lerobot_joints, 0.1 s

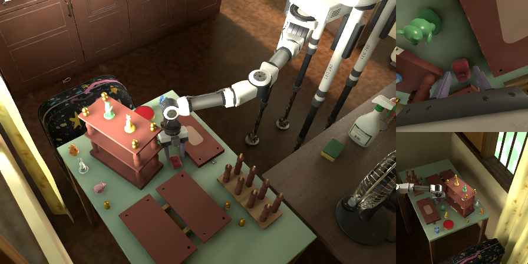R joints -27 85 91 48 -69 -87 -97, 942 101 45, 8 29 -95, -96 27 0, 52. Torso joints 601. Base. Camera 1393 803 1276, -38 -48 -79, -82 57 5
{"j1.pos": -26.9, "j2.pos": 84.8, "j3.pos": 91.5, "j4.pos": 47.7, "j5.pos": -69.4, "j6.pos": -87.2, "j7.pos": -96.6, "grip.pos": 47, "t1.pos": 601.5, "forward.pos": 0.0, "left.pos": 0.0, "turn_left.pos": 0.0}

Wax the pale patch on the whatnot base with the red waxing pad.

{"j1.pos": -26.2, "j2.pos": 83.8, "j3.pos": 93.1, "j4.pos": 45.2, "j5.pos": -70.0, "j6.pos": -84.9, "j7.pos": -96.2, "grip.pos": 47, "t1.pos": 603.4, "forward.pos": 0.0, "left.pos": 0.0, "turn_left.pos": 0.0}
